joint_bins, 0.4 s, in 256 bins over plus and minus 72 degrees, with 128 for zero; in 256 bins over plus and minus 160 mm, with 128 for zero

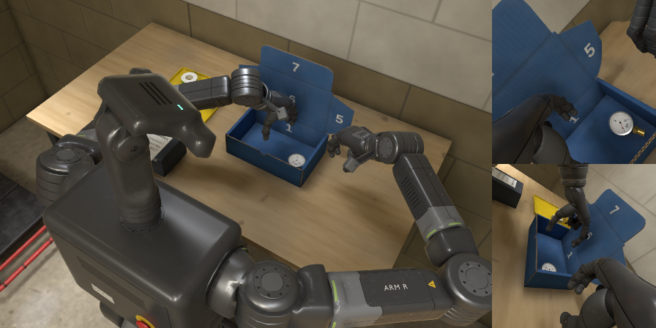R joints 82 54 -80 100 100 -49 -21, 507 -154 996, 8 15 -98, 48 86 18, 35, tips 14 22 124, 23 72 125, 6 72 125, -10 40 66, -22 39 60. L joints 69 24 -62 99 42 -86 47, 537 43 976, 0 0 -100, -97 26 0, 75, tips 15 -2 125, 24 -92 126, 6 -92 126, -10 -40 66, -22 -39 60. Torso joints 305. Base. Camera -247 -356 1870, 54 35 -77, 54 -84 0

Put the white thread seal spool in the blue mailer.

128 128 128 128 128 128 128 92 128 128 128 128 128 128 128 128 128 128 128 128 128 128 128 123 154 136 136 141 138 113 199 128 128 128 128 128 128 128 128 128 128 128 128 128 128 128 128 128 128 128
